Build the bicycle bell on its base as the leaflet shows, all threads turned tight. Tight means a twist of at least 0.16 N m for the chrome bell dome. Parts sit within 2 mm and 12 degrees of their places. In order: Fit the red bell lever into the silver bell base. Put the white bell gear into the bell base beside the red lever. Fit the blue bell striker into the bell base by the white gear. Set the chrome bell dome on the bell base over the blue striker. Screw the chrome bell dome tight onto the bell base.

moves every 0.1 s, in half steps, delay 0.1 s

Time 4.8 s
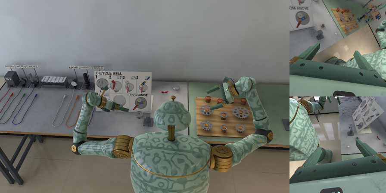C542 R572761530417555507500487599110e641786486 L450779541577560523554460426110e387806491

hold
B500500502
B501500508
B503499516
B504499524
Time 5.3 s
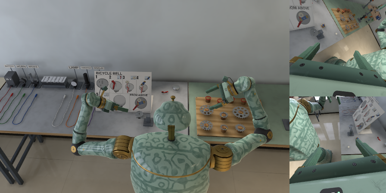C542 R572761531417555506499487599110e640786487 L450779540577560524554460426110e387806490

R500500500 L500500500 B505499532
B506499540
B506498547
B507498553
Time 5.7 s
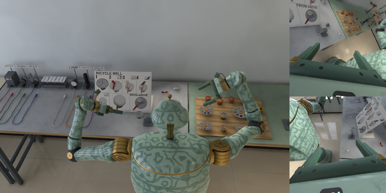C542 R563761538416555498489487599110e636786501 L441779536574560531561460432110e383806480

B509498558
B510498564
B510498569
B511498573
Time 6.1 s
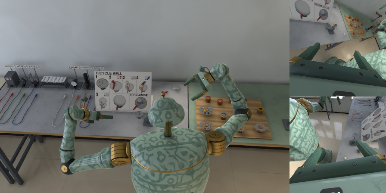C542 R543761551419555481469487594110e624786526 L424779524566560546574460446110e379806460

B511498576
B512498579
B512498580
B512498581
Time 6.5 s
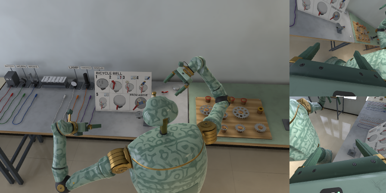C542 R520761559424555465451487586110e602786554 L409779508555560558583460462110e379806433

B512498581
B512497580
B512497579
B511498577
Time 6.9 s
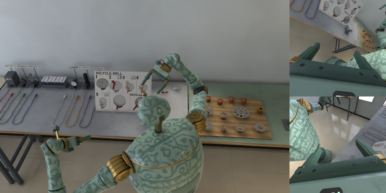C542 R491761562436555447431487571110e571786578 L396779485539559570590460484110e385806406

B511498573
B510498569
B510498565
B509498560
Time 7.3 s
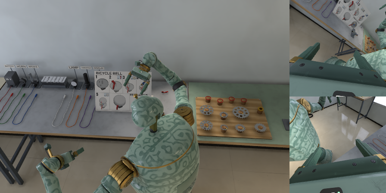C542 R462761558451555432415487551110e539786592 L389779460520560578591460507110e397806383

B508498554
B507499547
B506499540
B505499533
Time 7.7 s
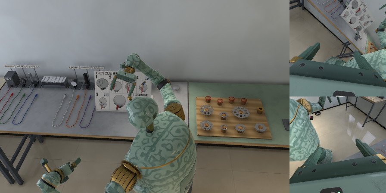C542 R445761552462555426408487537110e514786598 L388779443508560580589460521110e409806367

B504499526
B502499518
B501499510
hold
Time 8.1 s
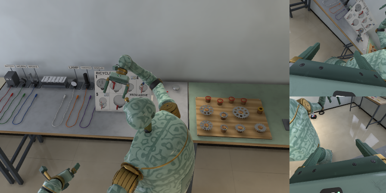C542 R437761548468555423406487531110e501786600 L389779436502560580587460528110e416806361

hold
hold
hold
R509502505502506492460
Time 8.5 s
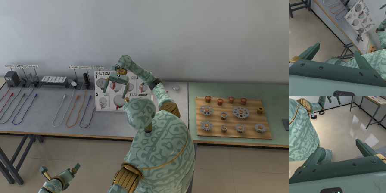C542 R437761548468555423406487530110e500786600 L389779436502560580587460528110e417806361

R519506514506516483460
R532508524510528471460
R545512534513538463465
R550516540512546461500
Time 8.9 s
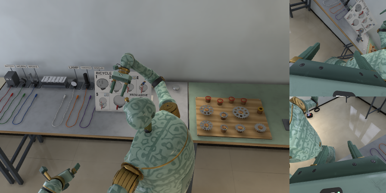C542 R441762552467562429409498541062e505783601 L389779436502560580587460528110e416806361

R553520544511550462500
R553520544510552464500
R553520544506554466500
R555524545504556470500
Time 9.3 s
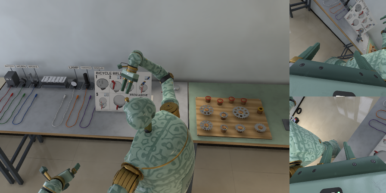C542 R452766561464578449433516572037e519777602 L389779436502560580587460528110e416806361

R555526548504556474500
R555524548502558478500
R554526549500560481500
R556528550497560482500
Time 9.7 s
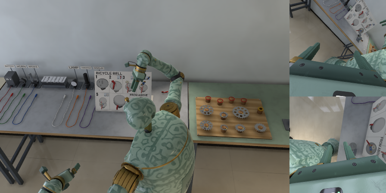C542 R465773573461587469480525595037e536775601 L389779436502560580587460528110e416806361

R556528550496560484500
R555530552496560488500
R553532551495560490500
R553532551492560490500
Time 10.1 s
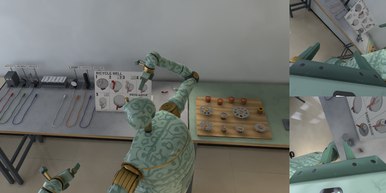C542 R477780585460590484528529591037e558769592 L389779436502560580587460528110e417806361

R552534553491560492500
R551536555490560494500e552492452
R551536555490560497500e543498456
R550538556489560495500e535498463
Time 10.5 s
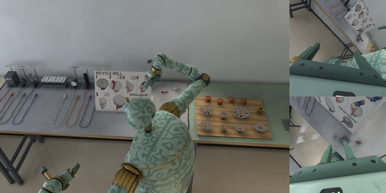C542 R488788596460591494567534566037e573764580 L389779436502560580587460528110e417806360

R548538555486560496500
R546538556488560497500
R544542555486560496500
R543544557485560498500
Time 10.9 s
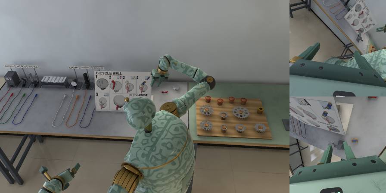C542 R499797609462592503590537525037e580764572 L389779436502560580587460528110e416806361

R540544557485558498500
R537544555483558497500e497506505
R535546554484560495500e494510510
R531548556484560495500e491510515
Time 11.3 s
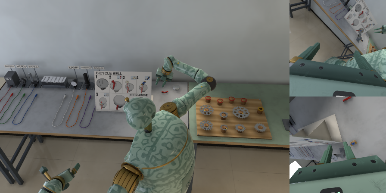C542 R507806620465594506592535484037e581764571 L389779436502560580587460528110e416806361

R528550557483558494500
R525552555485558491500
R521554555486560489500
R514554553485560486500
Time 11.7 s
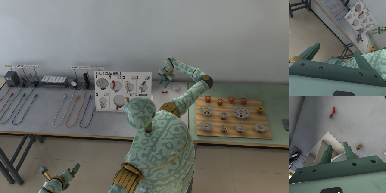C542 R514818634475596508573524436037e577766576 L389779436502560580587460528110e417806361

R511554551486558484500
R506556551488558481500
R500558549490558478500
R493558545494556475500
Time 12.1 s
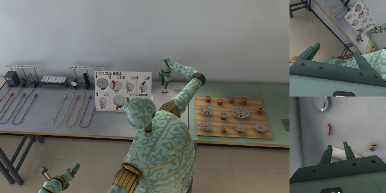C542 R516829644488599505544510411037e567768585 L389779436502560580587460528110e417806361

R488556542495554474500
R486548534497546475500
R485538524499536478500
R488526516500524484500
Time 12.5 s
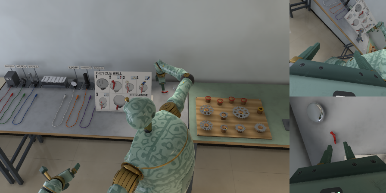C542 R514842654511599500503500400037e552776595 L389779436502560580587460528110e417806360

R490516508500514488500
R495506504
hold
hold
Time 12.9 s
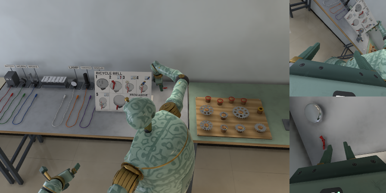C542 R512846656518598499493500400037e544781598 L389779436502560580587460528110e417806360

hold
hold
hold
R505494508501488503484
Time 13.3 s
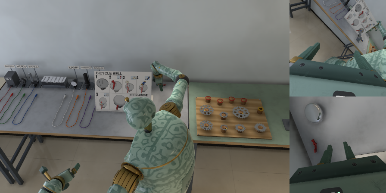C542 R512846656517598499494500400037e544781598 L389779436502560580587460528110e417806360

R511490516504474505500
R515488525509456505500
R515488533510442503500
R514492534512434500500
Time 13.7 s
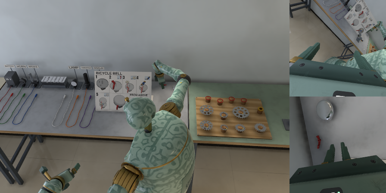C542 R514844659514599505513503401021e547779597 L389779436502560580587460528110e417806361

R511500532515432495500
R507504530516434489500
R504508528517436484500
R502512524519438481500
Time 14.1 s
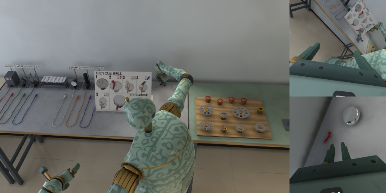C542 R517844668511596524565511425021e550777596 L389779436502560580587460528110e417806361

R499514521519440476500
R497512517515448476500
R496510514512458480500
R497508510509470485500
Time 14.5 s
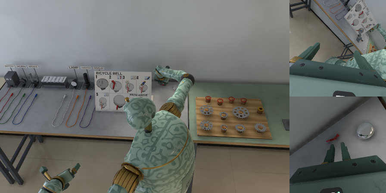C542 R516847672513590541591505460021e552777595 L389779436502560580587460528110e417806360

R500504504506484490500
R501502503503494495500
R500500500501498498500
hold
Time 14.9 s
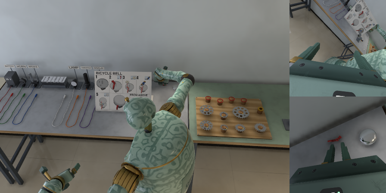C542 R516848673515587546596500470021e552777595 L389779436502560580587460528110e417806360

hold
R498500508
R492500516503502499500
R487504525
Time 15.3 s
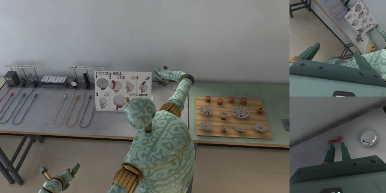C542 R516848674515587547596500471021e552777595 L389779436502560580587460528110e417806360

R485504533504504500500
R485506533
R489508526503502499500
R493508515
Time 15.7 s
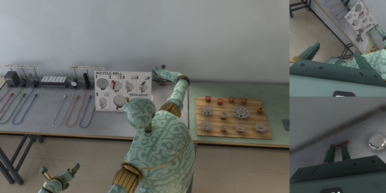C542 R512849681516586548595500468021e545782598 L389779436502560580587460528110e417806360

R496506507
hold
hold
hold
R502502501
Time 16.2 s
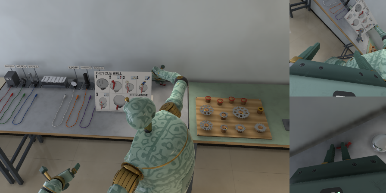C542 R511851683516586549595500468021e542784598 L389779436502560580587460528110e417806360

R502508501
R500510500
R500510500
R501510498
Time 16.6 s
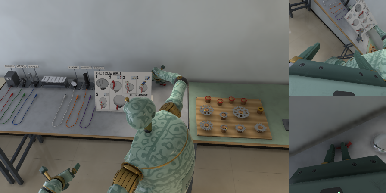C542 R512852683516586549595500468021e542784599 L389779436502560580587460528110e417806360

R501510498
R500510500
R500512500
R500500500
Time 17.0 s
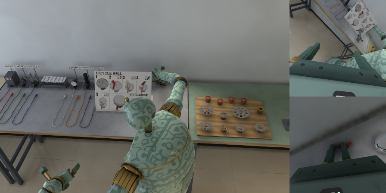C542 R512854683516586549595500468021e541785599 L389779436502560580587460528110e417806361

hold
hold
hold
hold
hold
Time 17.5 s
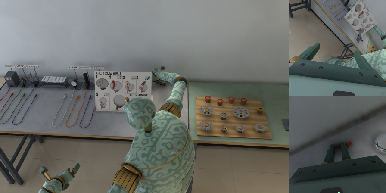C542 R511854683516586549595500468021e542785599 L389779436502560580587460528110e417806361

R502498501
R502496501500500500480
hold
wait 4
R501488498
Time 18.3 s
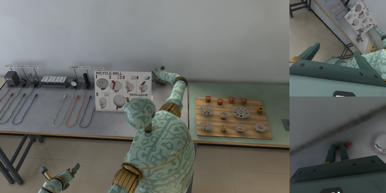C542 R512853683516586549595500468015e542785599 L389779436502560580587460528110e417806360

R505476496502496504500
R518466483503486511500
R534456464502478515500
R545438441500476507500
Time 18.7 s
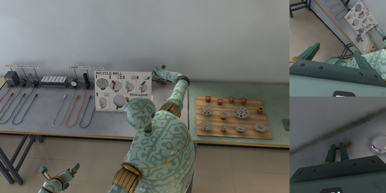C542 R513849681511586551596504473015e548781597 L389779436502560580587460528110e417806361

R549426427498478496500
R542430427496480491500
R533444438495484490500
R524462456495490492500
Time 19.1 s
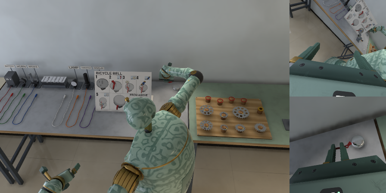C542 R523835667503586552599504489015e565764586 L389779436502560580587460528110e417806360

R516478474498494496500
R507490488
hold
hold
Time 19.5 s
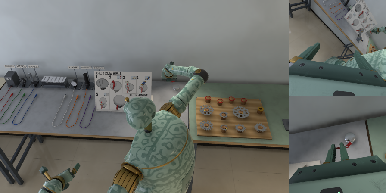C542 R527829660503586550600500494015e569758581 L389779436502560580587460528110e417806360

hold
B498499500
B493497500
B486493500
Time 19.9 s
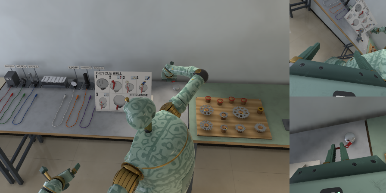C542 R527829660503586550600500494015e570758581 L389779436502560580587460528110e417806360

R505498499500500500500 B479489500
B472486500
R503500499 B466484500
B461481500
